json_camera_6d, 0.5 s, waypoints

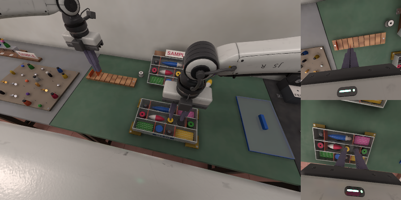R 101 62 463, 0 55 84, 98 19 -12, 31. L -254 -152 573, 0 54 84, 97 19 -12, 0. Base. Camera 484, 0 -55 -84
{"right": {"position": [0.101, 0.062, 0.463], "rotation": [0.220, -0.817, 0.534, 0.976, 0.185, -0.118], "gripper": 0.031}, "left": {"position": [-0.254, -0.152, 0.573], "rotation": [0.226, -0.818, 0.529, 0.974, 0.190, -0.122], "gripper": 0.000}, "base": [0.000, 0.000, 0.000]}

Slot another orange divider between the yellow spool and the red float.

{"right": {"position": [0.281, 0.063, 0.458], "rotation": [0.205, -0.816, 0.541, 0.979, 0.170, -0.114], "gripper": 0.028}, "left": {"position": [-0.097, -0.058, 0.506], "rotation": [0.226, -0.816, 0.532, 0.974, 0.189, -0.124], "gripper": 0.000}, "base": [0.000, 0.000, 0.000]}
